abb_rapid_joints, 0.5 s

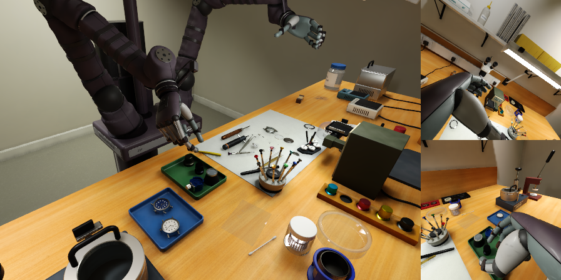R joints 8 -1 23 135 -93 40 153, 584 -184 80, 51 30 -81, 51 -86 0, 18, tips 15 18 140, 15 66 141, 7 35 80, -9 32 70, -23 32 62. L joints -6 -7 -13 92 42 41 10, 581 267 314, 37 -87 -34, -92 -38 -2, 114, tips 15 24 137, 21 -109 141, 4 -109 141, -13 -110 136, -28 -111 118. Torso joints 399. Camera 975 -542 418, -59 62 -52, 70 71 4
T_ROB_R: MoveAbsJ [7.7,-0.7,22.7,135.3,-93.0,40.1,153.2], vmax, fine, tool0;
T_ROB_R: g_MoveTo 18.0;
T_ROB_R: Set_thumb [15.2,17.7,139.5];
T_ROB_R: Set_index [15.1,66.4,140.8];
T_ROB_R: Set_middle [6.5,35.1,79.5];
T_ROB_R: Set_ring [-8.9,32.3,69.8];
T_ROB_R: Set_little [-22.6,31.6,62.1];
T_ROB_L: MoveAbsJ [-5.5,-7.3,-12.9,91.6,41.6,40.9,9.5], vmax, fine, tool0;
T_ROB_L: g_MoveTo 114.2;
T_ROB_L: Set_thumb [15.1,24.4,137.4];
T_ROB_L: Set_index [21.1,-109.3,140.6];
T_ROB_L: Set_middle [4.0,-109.3,140.5];
T_ROB_L: Set_ring [-12.6,-110.0,135.9];
T_ROB_L: Set_little [-28.0,-111.1,118.1];
Set_torso [398.5];

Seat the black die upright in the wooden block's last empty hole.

T_ROB_R: MoveAbsJ [8.4,-1.2,22.0,137.0,-95.3,39.8,155.5], vmax, fine, tool0;
T_ROB_R: g_MoveTo 17.8;
T_ROB_R: Set_thumb [15.2,17.7,139.6];
T_ROB_R: Set_index [15.1,66.2,140.7];
T_ROB_R: Set_middle [6.5,35.0,79.2];
T_ROB_R: Set_ring [-8.8,32.1,69.3];
T_ROB_R: Set_little [-22.6,32.1,61.8];
T_ROB_L: MoveAbsJ [-5.5,-7.3,-12.9,91.7,41.6,40.9,9.5], vmax, fine, tool0;
